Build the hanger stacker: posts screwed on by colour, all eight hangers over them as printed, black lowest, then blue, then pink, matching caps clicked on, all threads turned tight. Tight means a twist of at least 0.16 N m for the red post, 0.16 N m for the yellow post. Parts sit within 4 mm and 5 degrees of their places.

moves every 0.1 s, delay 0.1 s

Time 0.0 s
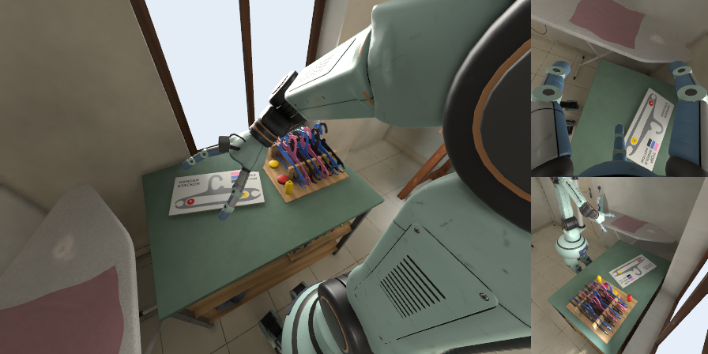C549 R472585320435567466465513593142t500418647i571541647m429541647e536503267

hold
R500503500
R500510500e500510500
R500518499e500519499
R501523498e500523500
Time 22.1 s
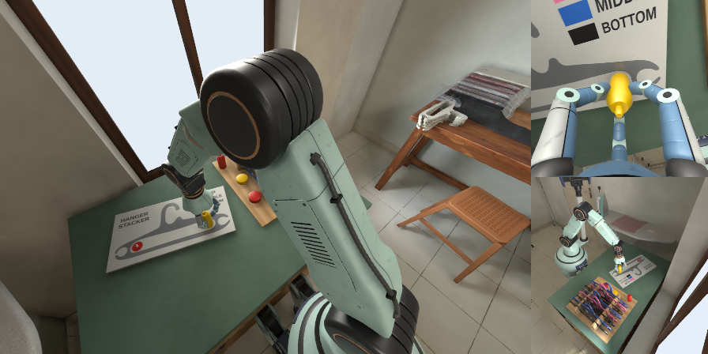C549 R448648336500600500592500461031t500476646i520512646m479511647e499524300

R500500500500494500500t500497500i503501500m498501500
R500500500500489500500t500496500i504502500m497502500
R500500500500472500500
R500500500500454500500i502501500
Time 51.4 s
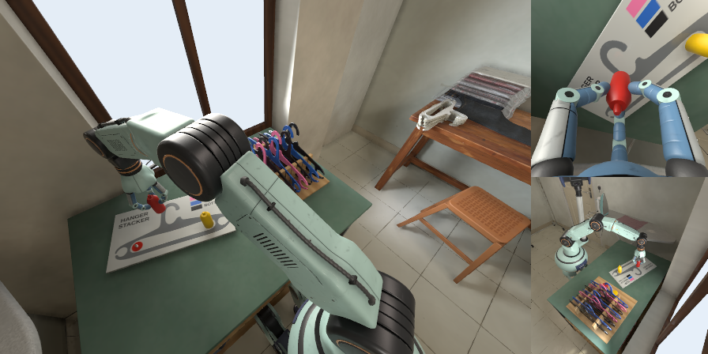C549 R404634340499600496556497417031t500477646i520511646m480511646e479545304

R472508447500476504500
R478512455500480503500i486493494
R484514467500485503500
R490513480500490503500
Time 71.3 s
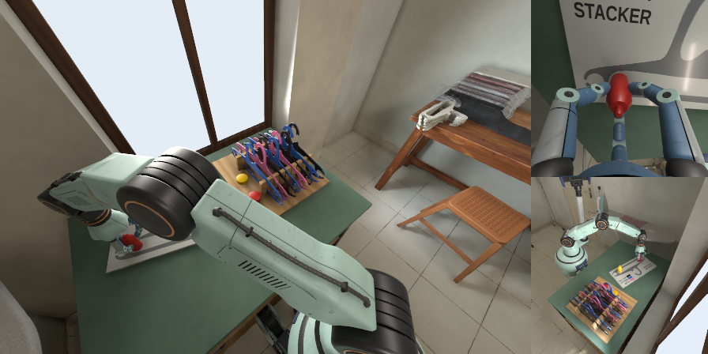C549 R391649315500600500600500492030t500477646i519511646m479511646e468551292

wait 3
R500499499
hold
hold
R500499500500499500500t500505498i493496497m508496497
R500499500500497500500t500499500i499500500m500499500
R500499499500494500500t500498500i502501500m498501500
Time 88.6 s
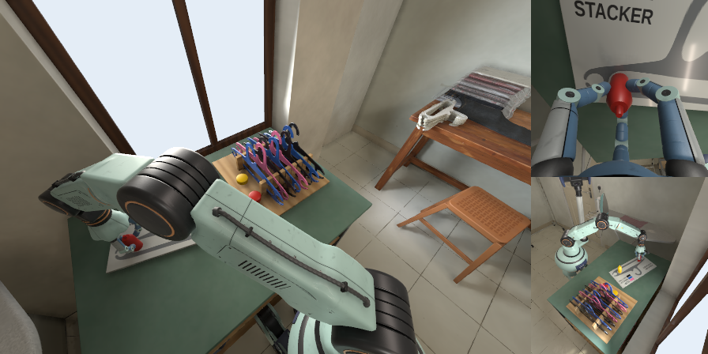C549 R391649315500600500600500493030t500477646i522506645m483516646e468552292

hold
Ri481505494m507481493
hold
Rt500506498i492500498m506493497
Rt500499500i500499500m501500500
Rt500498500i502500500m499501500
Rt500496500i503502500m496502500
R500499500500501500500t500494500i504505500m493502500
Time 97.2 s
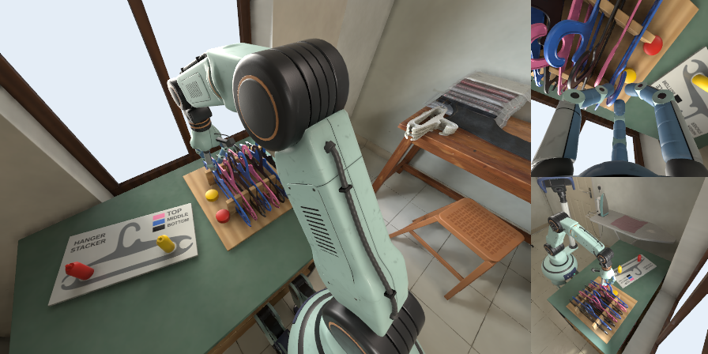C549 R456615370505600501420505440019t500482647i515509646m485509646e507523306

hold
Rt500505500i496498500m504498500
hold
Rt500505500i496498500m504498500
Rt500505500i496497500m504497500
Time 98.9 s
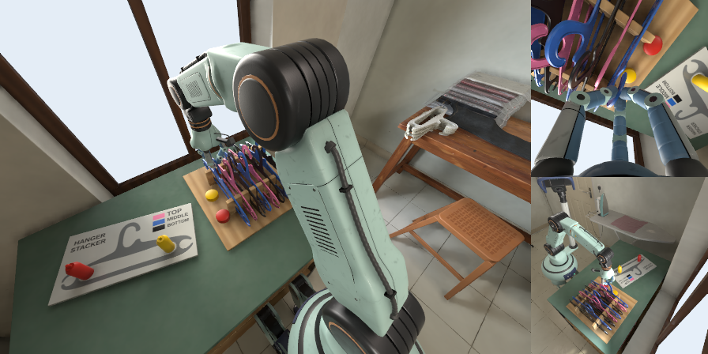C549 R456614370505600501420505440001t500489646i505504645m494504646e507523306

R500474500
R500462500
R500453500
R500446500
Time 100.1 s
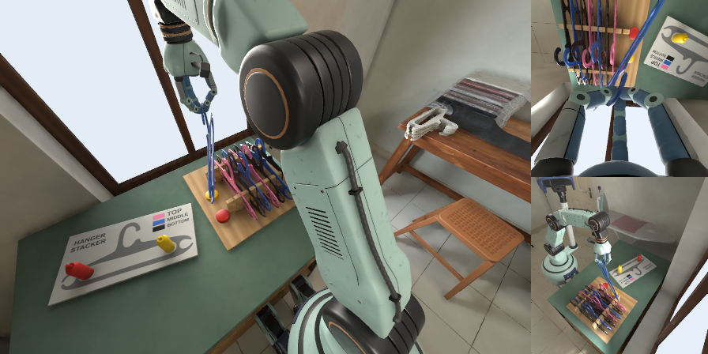C549 R457562369503600500401503490001t500489646i505504645m494504646e509521304

R502498499499549501500
R502499499499549501500
R502499499499550501500
R502499499499549501500
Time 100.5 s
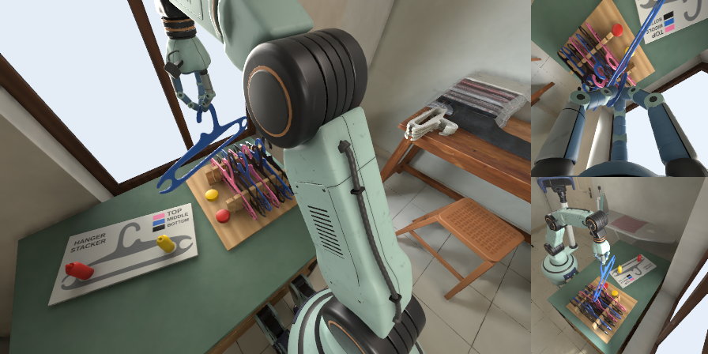C549 R458561369500600498420502560001t500489646i505504645m494504646e510521304

R502500500498549501500
R502501500498549501500
R501502500498549501500
R501502500498549501500
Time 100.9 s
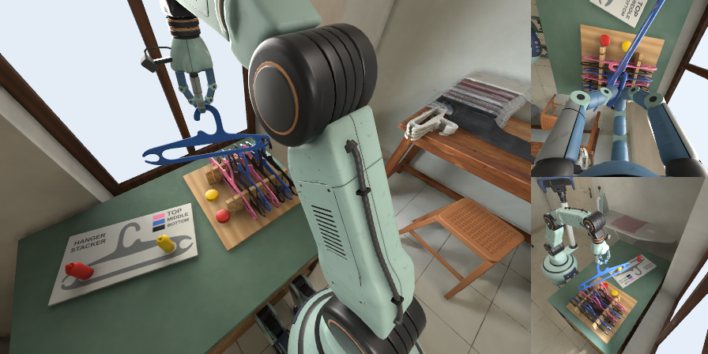C549 R458562369497600496482503598001t500489646i505504645m494504646e512520303

R502503500498548501500
R502507500498547501500
R501514501497545501500
R500524502497537501500
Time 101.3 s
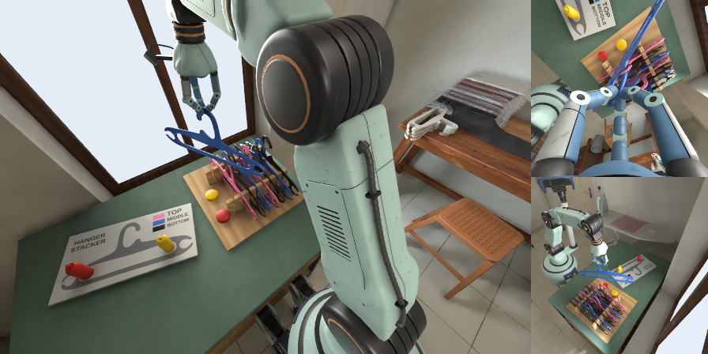C549 R459564369494600497552506585001t500489646i505504645m494504646e514518302

R500533502498528500500
R500541500499518500500
R500546500500508500500
R500542500500503500500
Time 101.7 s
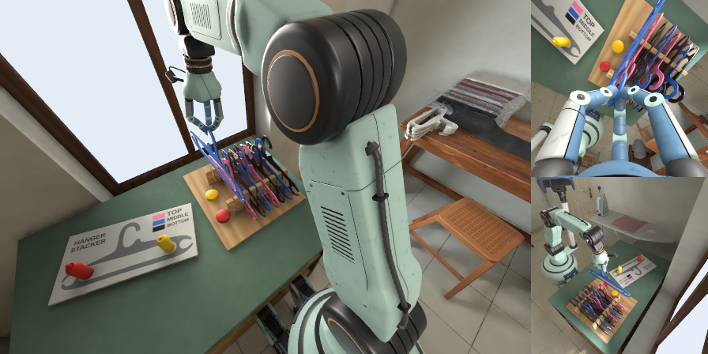C549 R459580369492600497579508561001t500489646i505504645m494504646e515517300

R500534500
R501523499
R501513499
R500505500
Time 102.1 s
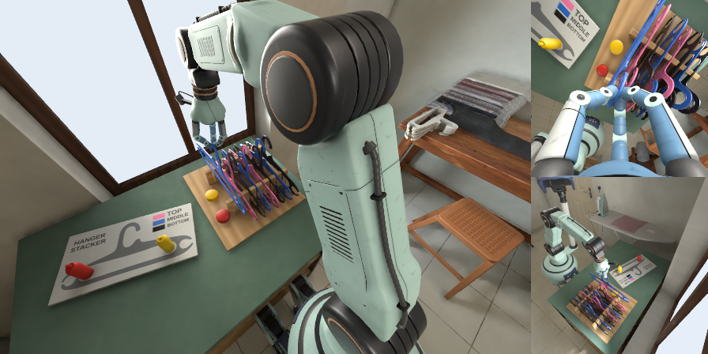C549 R459593369492600497580508560001t500489646i505504645m494504646e515517301

hold
hold
hold
R504503501500499500500
R507507501
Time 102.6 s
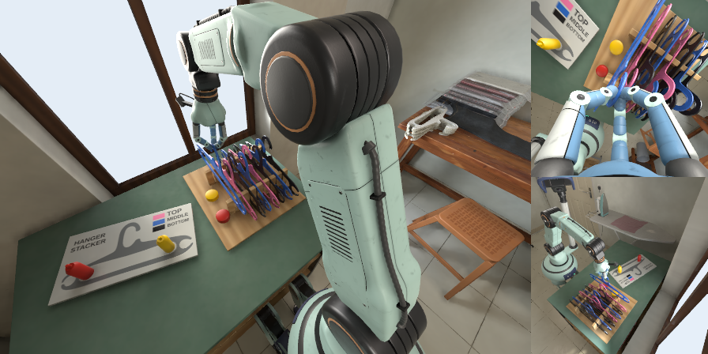C549 R459594369492600497580508560001t500489646i505504645m494504646e515517301

R505508501
R501506500
R500506500
R500506500
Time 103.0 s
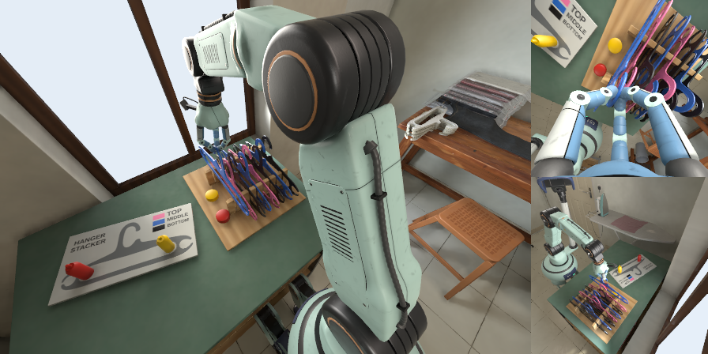C549 R461597369492600497579508560001t500489646i505504645m494504646e515517301

R500504500
hold
hold
R499499500500498500500
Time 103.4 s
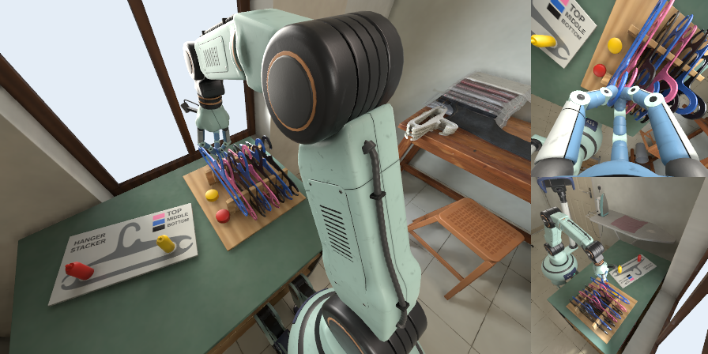C549 R461599369492600497579508560001t500489646i505504645m494504646e515517301

R498499499500497500500
R498499499500497500500
R499499499500498500500
R501499500500501500500
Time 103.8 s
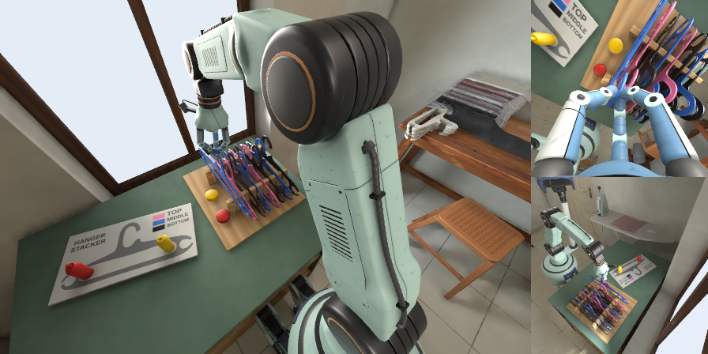C549 R460598369492600497577508563001t500489646i505504645m494504646e515517301

R502500502500504500500
R503500502500505500500
R503500502500505500500
R502501501
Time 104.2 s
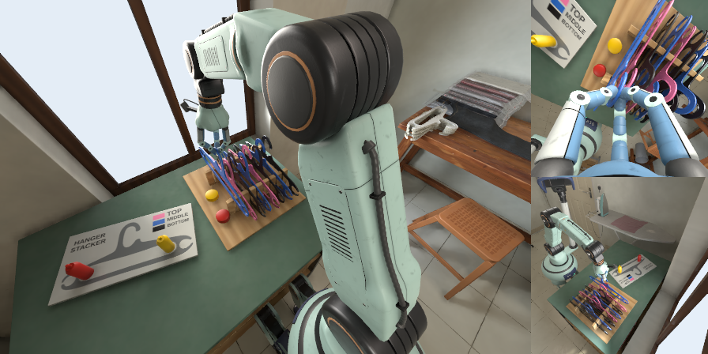C549 R461598369492600497580508560001t500489646i505504645m494504646e515517301

R500502500500499500500
R498502499500497500500
R498501499
R499500499500499500500
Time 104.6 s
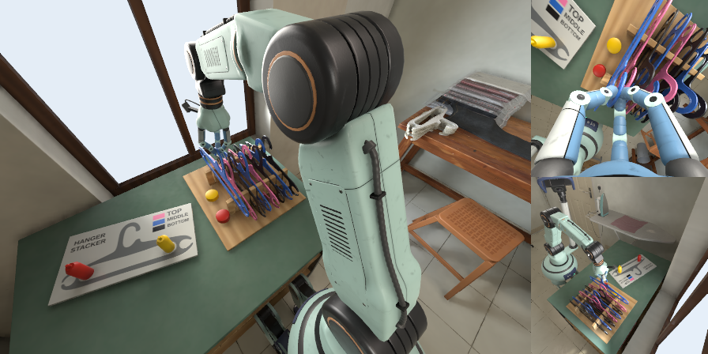C549 R461599369492600497580508560001t500489646i505504645m494504646e515517301

R500500500500499500500
R500500500
hold
hold
R498505500500500499500
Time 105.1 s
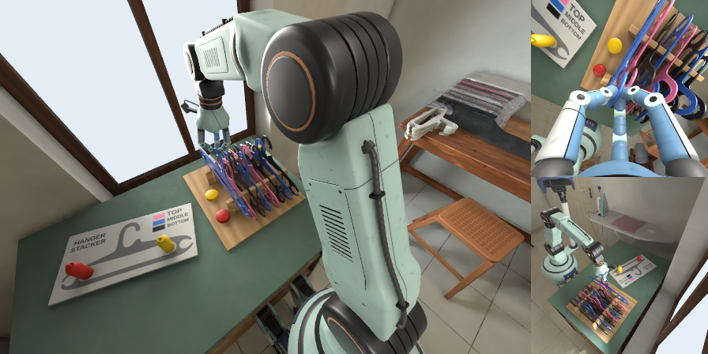C549 R461599369492600497579508561001t500489646i505504645m494504646e515517301

R496513500500500498500
R495521500500500498500
R496526500501500498500
R498526500
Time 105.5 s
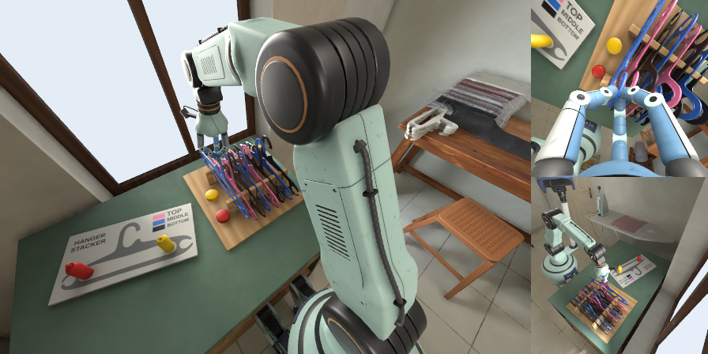C549 R460604369494600497579506561001t500489646i505504645m494504646e513519303

R499523500500500499500
R499516500
R500510500
hold
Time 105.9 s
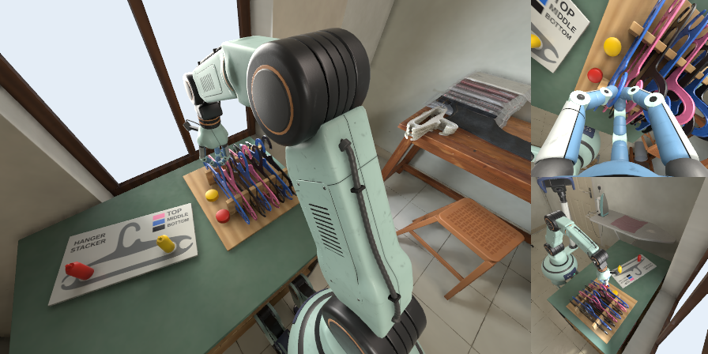C549 R459614369496600497579505561001t500489646i505504645m494504646e511521305

hold
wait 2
R500500500t500510495i489493493m511493493
Rt500503499i496497498m504498498
Rt500499500i501501500m499501500
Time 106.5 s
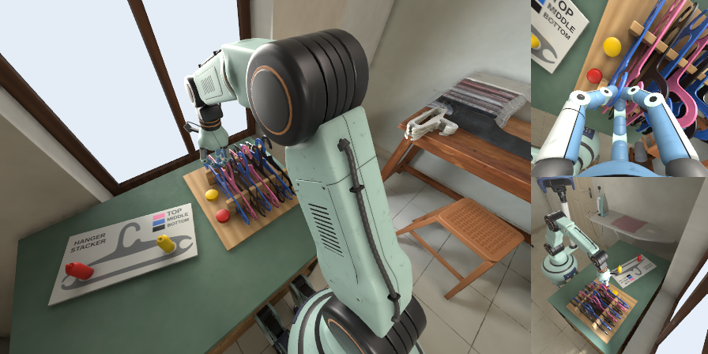C549 R459615369496600497579505561001t500489646i505504645m494504646e511521305

Rt500497500i503502500m497502500
Rt500495500i504502500m496502500
Rt500493499i507503500m493503500
Rt500496500i507503501
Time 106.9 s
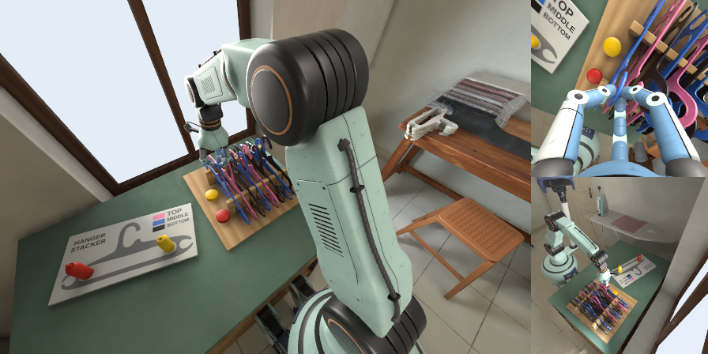C549 R459615369496600497579505561008t500485647i508506646m491506646e511521305

Rt500499500
R500499500m497501501
R500497500i502500500
R500492500500498500500
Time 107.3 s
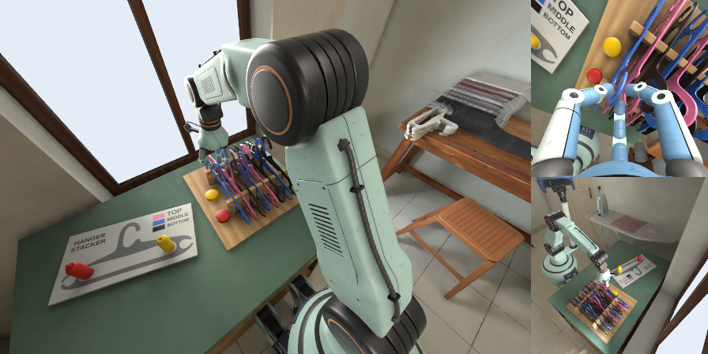C549 R459615369496600497579505561019t500482646i514509646m486508646e511521305

R500485500501493500500i501500500
R501480501501485500500
R503478502501474500500
R504480504501465499500
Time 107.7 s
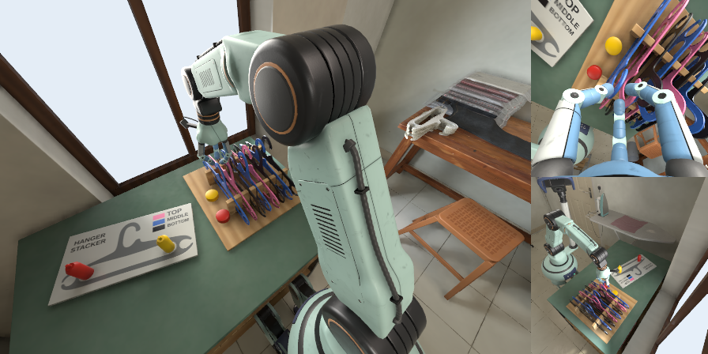C549 R459609369496600498572504570020t500482647i515509646m485509647e512520304

R505485504501457499500
R505490505501453499500
R505492506501452500500
R505495505501452500500
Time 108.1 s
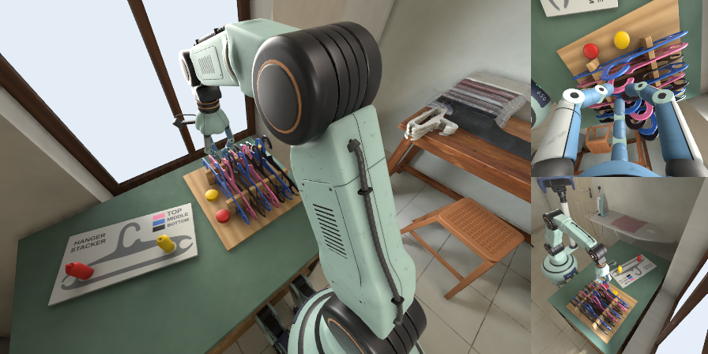C549 R461602371499600498518503598020t500482647i515509646m485509647e512519304

R504496505501452499500
R504496505501452499500
R505497506500452499500
R506498506500452499500
